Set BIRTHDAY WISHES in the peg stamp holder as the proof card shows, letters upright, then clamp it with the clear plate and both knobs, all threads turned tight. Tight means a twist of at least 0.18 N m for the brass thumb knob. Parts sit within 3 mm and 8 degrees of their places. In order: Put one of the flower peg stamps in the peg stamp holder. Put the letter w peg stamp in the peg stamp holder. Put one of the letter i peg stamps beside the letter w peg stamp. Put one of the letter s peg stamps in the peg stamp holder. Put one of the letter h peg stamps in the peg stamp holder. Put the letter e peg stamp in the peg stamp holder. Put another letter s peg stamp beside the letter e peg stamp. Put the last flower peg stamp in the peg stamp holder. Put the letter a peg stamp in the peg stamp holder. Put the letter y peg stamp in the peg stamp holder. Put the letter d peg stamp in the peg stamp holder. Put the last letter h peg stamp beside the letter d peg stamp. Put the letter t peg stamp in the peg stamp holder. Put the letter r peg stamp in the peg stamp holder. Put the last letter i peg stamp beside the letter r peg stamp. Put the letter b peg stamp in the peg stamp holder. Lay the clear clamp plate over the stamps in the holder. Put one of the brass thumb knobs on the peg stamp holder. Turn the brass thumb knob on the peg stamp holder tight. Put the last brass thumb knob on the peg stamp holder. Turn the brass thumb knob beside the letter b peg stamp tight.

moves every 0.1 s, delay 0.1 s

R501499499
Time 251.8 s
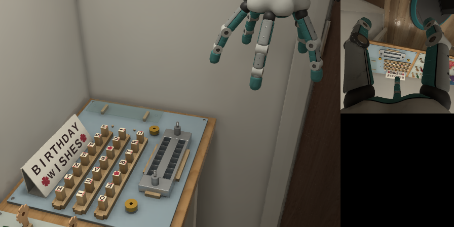C534 R541578403500600500415500448158t500410647i585472647m553573647r447573647l415472647e562461320

B501498503
B503493512
B507487525
B511480537
B515475548
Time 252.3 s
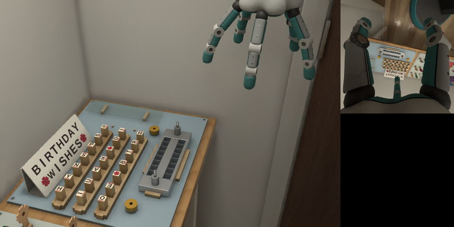C534 R535578405500600500418500442158t500410647i585472647m553573647r447573647l415472647e562461323

B518470557
B520466565
B522462572
B523460577
B524459579
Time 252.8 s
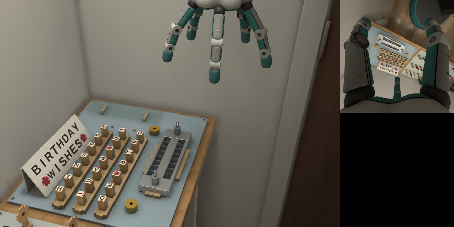C534 R515578411500600500435500424158t500410647i585472647m553573647r447573647l415472647e560461338

B525460578
B524461576
B522463572
B520466566
B518470557
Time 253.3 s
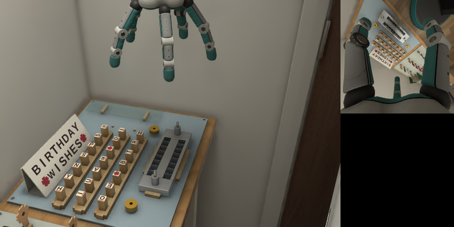C534 R491578411500600500458500409158t500410647i585472647m553573647r447573647l415472647e554461353

B514475548
B511481537
B507487525
B503493512
hold
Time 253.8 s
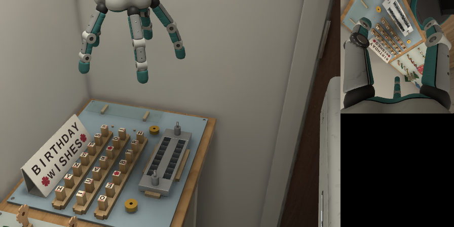C534 R480578409500600500469500405158t500410647i585472647m553573647r447573647l415472647e550461359

hold
hold
hold
hold
hold
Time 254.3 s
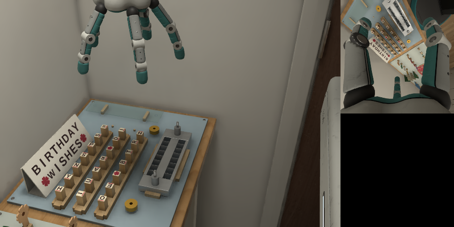C534 R480578409500600500469500405158t500410647i585472647m553573647r447573647l415472647e550461359

hold
Ri501500500l499500500
Ri506498497l494498497
Ri515495492l485495492
Ri517494490l483494490
Ri520494487l480494487
Ri514495489l486495489
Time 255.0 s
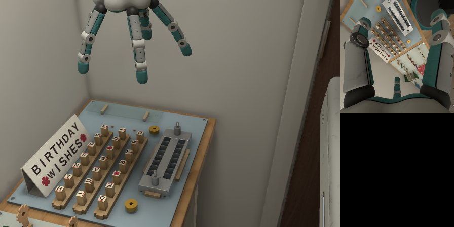C534 R480578409500600500469500405158t500410647i603466637m553573647r447573647l397466637e550461359

Ri510497492l490497492
hold
Ri504499496l496499496
R501500500500503500500t500502500i502499498m499498500r501498500l498499498
R501501500500513500500t500506500i501500499m497495500r503495500l499500499
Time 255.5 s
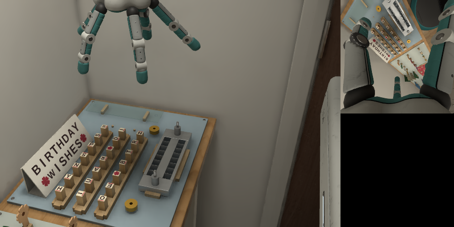C534 R480578409500600500467500405158t500411647i612464630m553572647r447572647l388464630e550461359

R500503501500525500500t500509500m495493500r505493500
R499506502500538500500t500510500m494492500r506492500
R498509502500548500500t500510500m494492500r506492500
R497511503500552500500t500507500m493491500r507491500
R497513504500553500500t500506500m494491500r506491500
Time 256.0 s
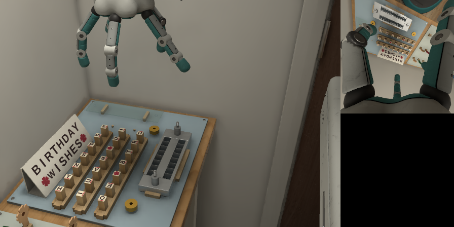C534 R479582410501600500413500450134t500425647i611464631m544560647r456560647l389464631e547462361

R497516504500553500500t500505500m494491500r506491500
R496518504501552500500t500506500m494491500r506491500
R495519504501552501500t500507500m493491500r507491500
R495520504500552501500t500508500m493491500r507491500
R495520505500552500500t500508500m493491500r507491500
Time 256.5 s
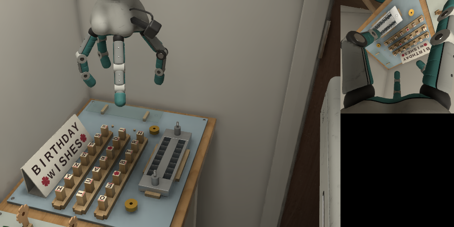C534 R476592412500600500410500544105t500435647i611464631m534547647r466547647l389464631e541466366

R494521505500553500500t500508500m493491500r507491500
R494521505501553501500t500508500m493491500r507491500
R495521505501552501500t500508500m493490500r507490500
R494520505500552500500t500509500m493490500r507490500
R494520505500552500500t500510500m493490500r507490500
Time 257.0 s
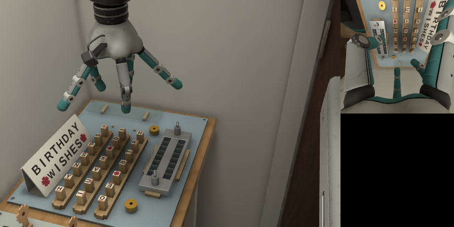C534 R472604415501600500485500599075t500447647i611464631m524534647r476534647l389464631e533472371

R495519504500553500500t500511500m493490500r507490500
R496517504500553501500t500511499m493490499r507490499
R497516504501552501500t500511499m493490499r507490499
R497514503501552500500t500511500m493490500r507490500
R497511502500552500500t500511500m497496500r503496500
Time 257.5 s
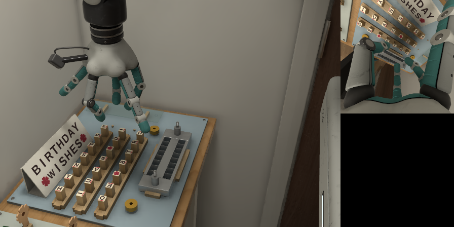C534 R470614417501600500574500568041t500464646i611464631m514520647r485520647l389464631e527478376

R497508502500549501500t500511500m497496500r503496500
R499506501500540501500t500511500m498497500r502497500
R500503501501528500500t500509500m499499500r501499500
R501501500501514500500t500508496i500500499m494492496r506492496l500500499
Rt500501500i502499498m499499500r501499500l498499498
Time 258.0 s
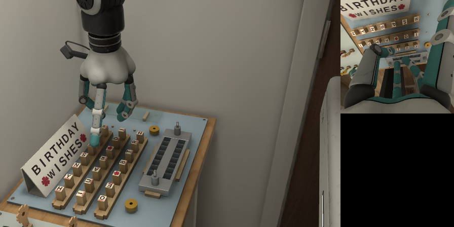C534 R469617418500600500599500512023t500479646i611464631m511515646r489515646l389464631e525480377

R501499500t500502501i502499498l498499498
Rt500506498i502499498m497497498r503497498l498499498
Rt500499500m501502500r499502500
Rt500500501i502499498l498499498
R502499500
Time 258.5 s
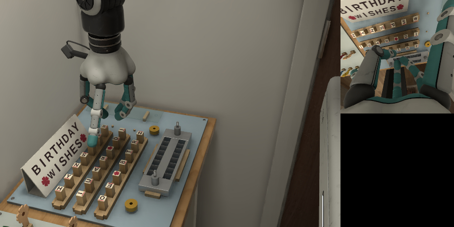C534 R469617418500600500599500512019t500481646i611464631m510514646r490514646l389464631e525480377

hold
Ri501500499l499500499
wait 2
R498504501499500500500
R494510503
R492518505
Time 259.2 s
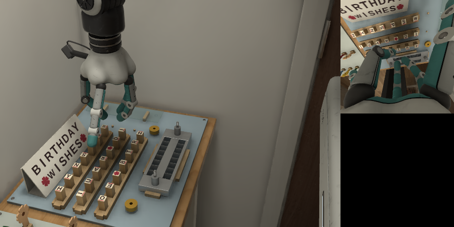C534 R468618418500600500599500512021t500481647i613463629m511515646r489515646l387463629e524481378

R492522505
R495523503
R499522501
R501519499
R502515499
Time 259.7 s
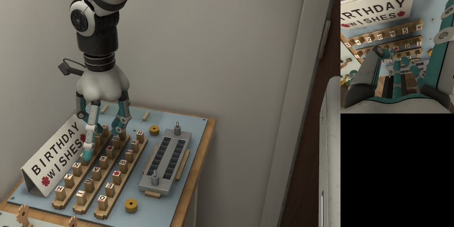C534 R465630420500600499599500512021t500481647i613463629m511515646r489515646l387463629e518489382

R501514500
R501515500
R501515500
R501514500
R501511500
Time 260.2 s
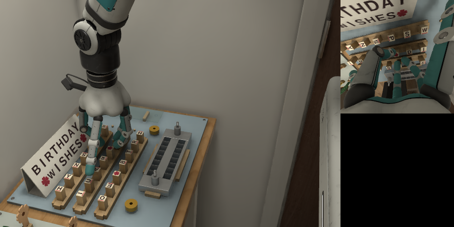C534 R465638419500600499599500512021t500481647i613463629m511515646r489515646l387463629e515495385

R501507500
hold
R501500500
hold
hold
R500500500t500504500m499498501r501498501
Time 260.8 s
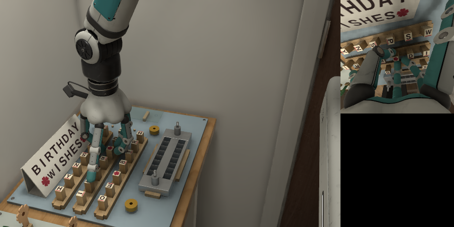C534 R465641420500600500599500512021t500481647i613463629m511515646r489515646l387463629e514496385

Rt500506500m498497501r502497501
Rm497496500r503496500
Rt500503499m499498499r502498499
Rt500504498i496501503m498497498r503496498l504501503
Ri495502505r502497498l505502505
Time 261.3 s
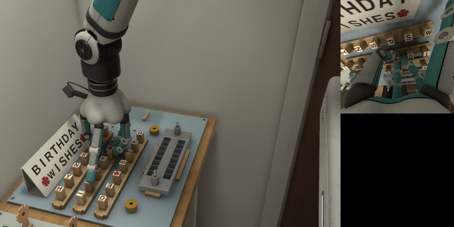C534 R465641420500600500599500512013t500487647i613463629m509512646r491513647l387463629e514496385

Rt500504498i494502505m498498499r502496498l506502505
Ri494502505l506502505
R500494500i497501503l503501503
R501489500i496501503l504501503
R501482500
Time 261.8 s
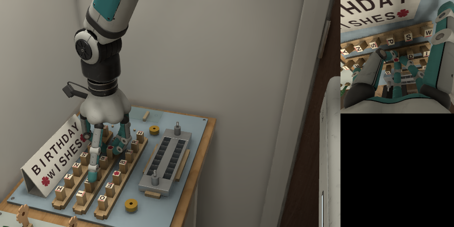C534 R465640420500600500599500512012t500487646i606466636m508511646r491513647l394466636e515495385

R502478500500499500500i499500501l501500501
R504477498500495500500i499500500l501500500
R508479495500488500500
R516486491500475500500i501500499r501496498l499500499
R524492486500462500500i499500501l501500501
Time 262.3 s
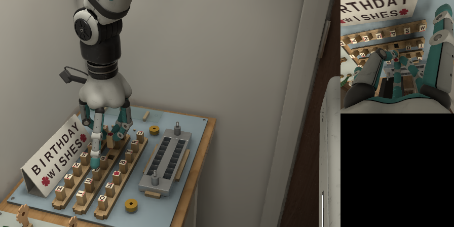C534 R467630418500600500597500525012t500487646i602467638m508511646r491513647l398467638e520487381

R532497481500455500500
R537498478500453500500
R539500477500452500500i500501500l500501500
R539500477499452500500
R535501479499453499500
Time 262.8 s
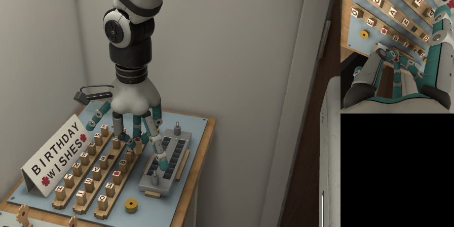C534 R485629408500600500546500589011t500487646i602467638m507510646r491512647l398467638e528478377

R529502483500456499500i499500500l501500500
R520502488500467500500
R512501493500480500500
R506500497500491500500
R503500499
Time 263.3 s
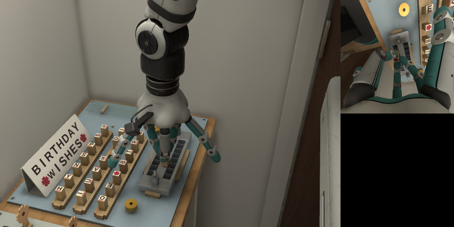C534 R496630401500600500488500599011t500487646i601467638m507510646r491512647l399467638e531475375

hold
hold
R501505500
R502511500
R501513500
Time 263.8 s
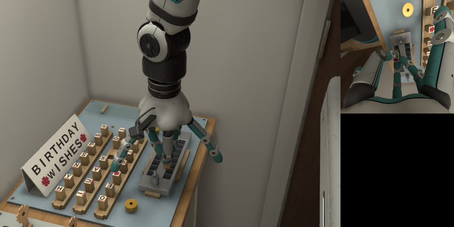C534 R496632401500600500488500599011t500487646i601467638m507510646r491512647l399467638e529476376

R501511500
R501510500
R502509500
R501508500
R501508500
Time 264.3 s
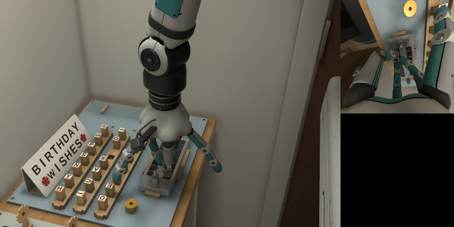C534 R496638401500600500488500599011t500487646i601467638m507510646r491512647l399467638e526480379

R501508499
R500507500
hold
R501501500
hold
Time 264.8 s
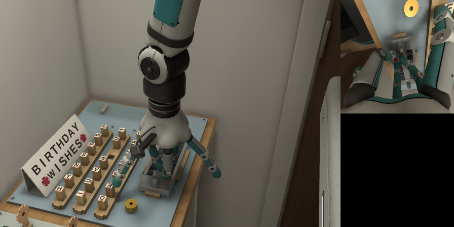C534 R496641401500600500488500599011t500487646i601467638m507510646r491512647l399467638e524483380

hold
Rt500501499r501498499
Rt500501500m500499500r500499500
Rt500499500m500501500r500501500
Rm501501500r499501500
Rt500499500m501502500
Rt500498500r499501500
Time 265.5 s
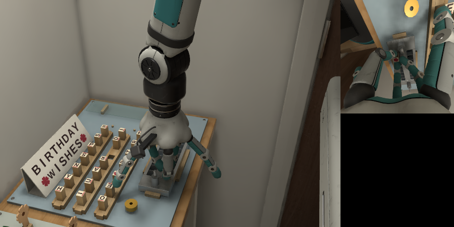C534 R496641401500600500488500599014t500486647i601467638m508511646r490514647l399467638e524483380

Rt500497500m502503500r498502500
Rt500496500i502499499l498499499
Ri507498495r500501500l493498495
Ri508497494m501501501l492497494
R501496500i508497494m501501501l492497494
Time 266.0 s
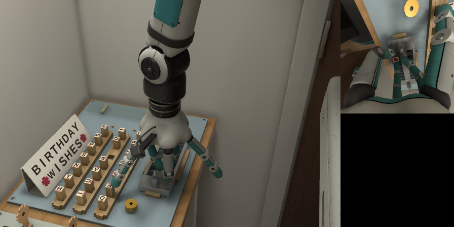C534 R496641401500600500488500599020t500482647i606466635m510514646r489515647l394466635e524483380

R501492500i506498495l494498495
R501486500500499500500
R501480500
R496479505500497500500i501500499l499500499
R488482513500492500500
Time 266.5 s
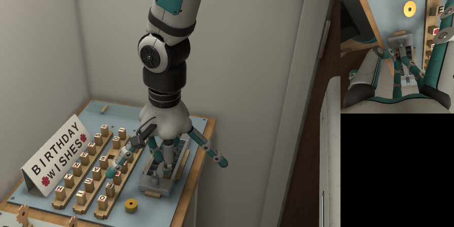C534 R496633401500600500485500599021t500482647i612464630m510514646r489515647l388464630e528477377

R478488524500487500500
R469494534500483500500
R462498541500481500500
R458500546500480500500
R457500547500480500500
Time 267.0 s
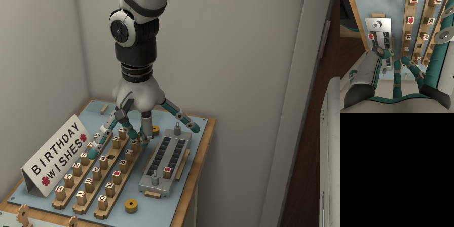C534 R478630420500600500456500590021t500482647i612464629m510514646r489515647l388464629e524484383

R459500545500480501500
R464501540500482501500
R471505532501483501500
R480510521501487500500
R490513510501493500500
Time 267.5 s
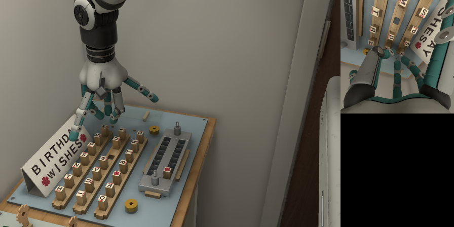C534 R460633439501600499430501571021t500482647i612464629m510514646r489515647l388464629e516500392

R497515503
R500515500
R501514500500500501500
R501509500
R501505500
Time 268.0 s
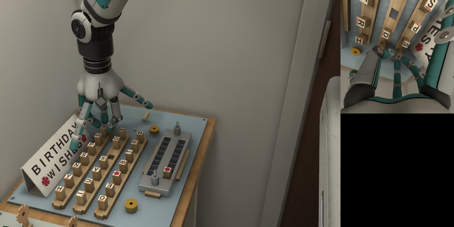C534 R460641440500600500428500570021t500482647i612464629m510514646r489515647l388464629e514505394

hold
R501500499
hold
hold
Rt500504500m498497500r502496500
Rt500505500m497496500r503495500
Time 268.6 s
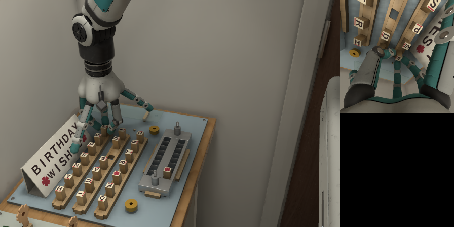C534 R460642440500600500428500570021t500482647i612464629m510514646r489515647l388464629e514506394

Rt500502499m499499500r501498499
Rt500504498i497501503m498497499r503496498l503501503
R501496500i494502505l506502505
R501491500
R501485500i495502504m498497498l505502504
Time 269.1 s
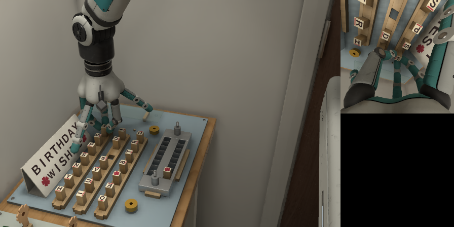C534 R460641440500600500428500570012t500486646i609465633m509512647r492510646l391465633e514504393

R501479499i495502504l505502504
R503476497
R508477493i496501503l504501503
R517483486500499500500
R528491477
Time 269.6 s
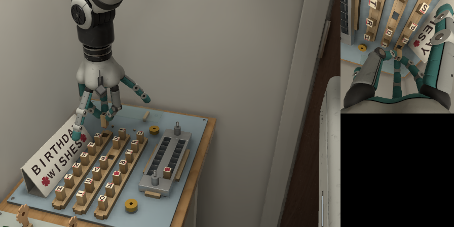C534 R462630438500600500428500570012t500486646i603467637m508512646r492510646l397467637e518495390

R537496468500498500500
R544498462
R547499459500498499500
R548500459499498499500
R544500462499498500500
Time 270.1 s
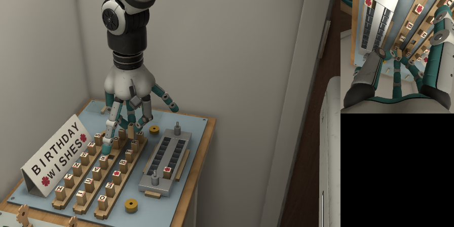C534 R483629420500600500426500567012t500486646i602467638m508512646r492510646l398467638e528480382

R539501467500498500500
R530502475
R519502484
R509501492
hold
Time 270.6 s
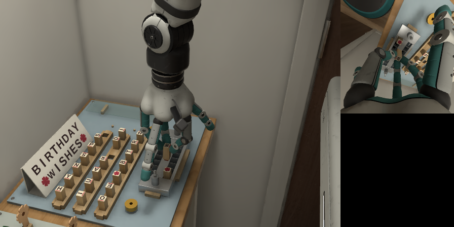C534 R498630406500600500424500566012t500486646i602467638m508512646r492510646l398467638e532475378

hold
hold
R502505499
R503511499
R502513500
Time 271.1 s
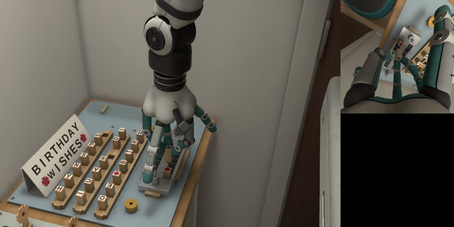C534 R499631405500600500425500566012t500486646i602467638m508512646r492510646l398467638e531477379

R501512500
R501510500m499497499r502500499
R501509500
R500508500
R501508500
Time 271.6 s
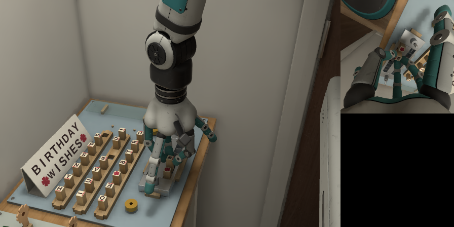C534 R499638406500600500425500566012t500486646i602467638m509512647r493510646l398467638e527481382

R501507499
R500507500
hold
R501501500
hold
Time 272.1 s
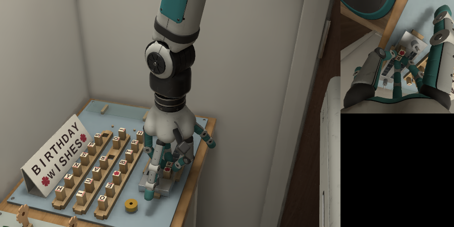C534 R499641406500600500425500566012t500486646i602467638m509512647r493510646l398467638e526483383

hold
Rm498498499r500499500
Rt500501500m499499500r500499500
Rt500499500m501500500r500501500
Rm501500500r500501500
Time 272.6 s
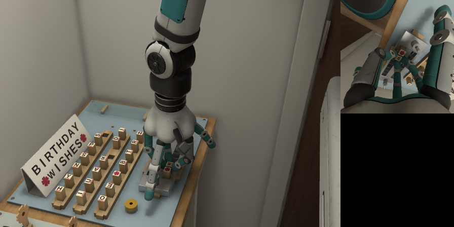C534 R499641405500600500425500566012t500486646i602467638m509512647r493510646l398467638e526483383

Rt500499500m501501500
Rt500499500r499502500
Rt500498500m501502500r498502500
Rt500498500i501500499r498502500l499500499
Rt500498500i506498496r498502500l494498496
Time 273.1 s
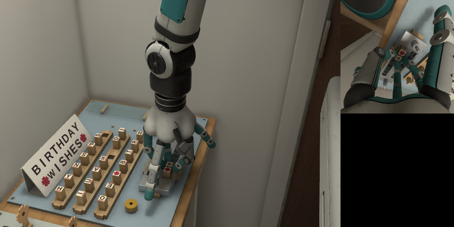C534 R499641405500600500425500566016t500484646i602467638m510514647r492512646l398467638e526483383

Rt500498500i508497494m500501499l492497494
Ri508497493r498502500l492497493
R501495500r499501501
R501489500i503499497r499501501l497499497
R501483499i502499498l498499498
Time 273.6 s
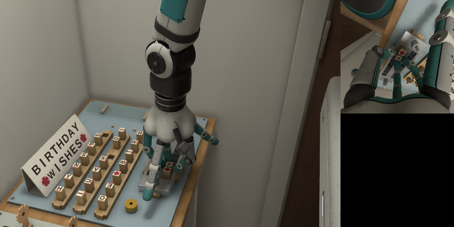C534 R499640406500600500425500566021t500482646i608465633m511515646r489515646l392465633e527481382

R499480498i502499498l498499498
R491480496i504499496l496499496
R481483492500499500500
R469490485i504499496l496499496
R458496479499499500500i502499498l498499498
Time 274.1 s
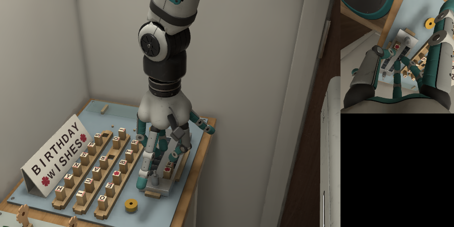C534 R493631403500600500424500565021t500482646i608465633m511515646r489515647l391465633e528477375

R451499476
R447499475500499500500
R448500475i504499496l496499496
R452501476500499501500
R462504481
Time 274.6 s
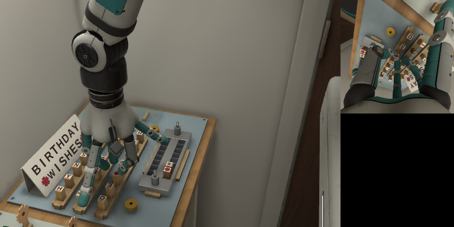C534 R466631390501600500423501564021t500482646i608465633m511515646r489515647l392465633e515483367

R472508486499499501500i505499496l498499498
R485512493
R495515498i502499498
R500515500i503499497
R502514500i503499497
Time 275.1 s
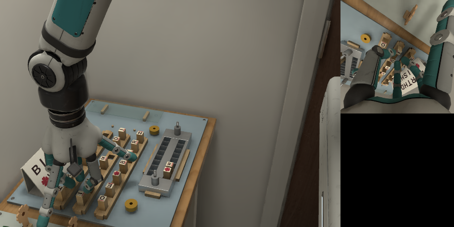C534 R455637385500600500422501563021t500482646i610464632m511515646r489515647l392465634e509490366

R502511501
R501507501
R500503501
hold
hold
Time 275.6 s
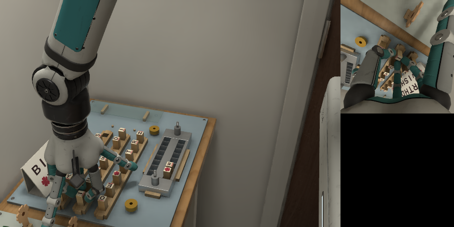C534 R455641385500600500422500563021t500482646i611464631m511515646r489515647l392465634e507493367

R502499500
Rt500501500i502499498m500499500r501499500l495499495
Rt500504500m498496500r503496500
hold
Rt500504500i501500499m497496500
